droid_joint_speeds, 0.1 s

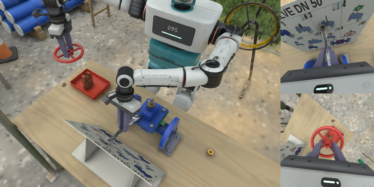R joints 126 70 -106 97 -76 106 94, 419 -411 312, 0 0 -100, -92 -39 0, 45. L joints 97 3 -97 65 -94 84 -127, 577 2 186, 23 7 -97, -16 -98 -11, 18. Torso joints 352. Base. Camera 931 264 962, -55 -29 -78, -50 87 3

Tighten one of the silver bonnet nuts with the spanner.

[0.00, 0.00, 0.00, -0.01, 0.00, 0.00, -0.01, 0.73, -0.08, -0.13, 0.09, -0.12, 0.14, -0.05, -0.99, 1.00, 0.000, 0.000, 0.000, 0.00]
